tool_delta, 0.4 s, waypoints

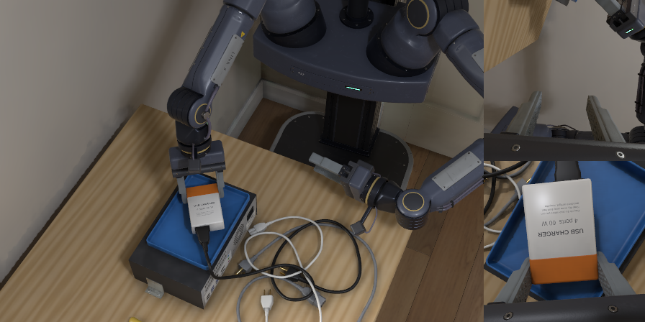R -127 1264 843, 5 96 -28, -99 0 -16, 68. L 124 1237 898, -82 4 57, -23 -94 -27, 53. Camera 1391, -3 81 59, 100 3 0

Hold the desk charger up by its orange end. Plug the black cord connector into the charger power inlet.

R495501516500500500490 L500500499500499500500
